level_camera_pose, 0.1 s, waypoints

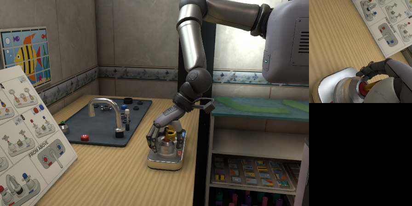R 36 347 726, 4 100 -4, -98 3 -21, 54, tips 12 6 104, 20 73 105, 6 73 106, -8 34 55. Base. Camera 396, 0 29 96, 100 -1 0
R509587432504600496402503479054t500500500i500500500m500500500r500500500 B500500500

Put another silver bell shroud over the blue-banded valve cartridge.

R509572432503600497402502479054i501500500m500501500r500500499
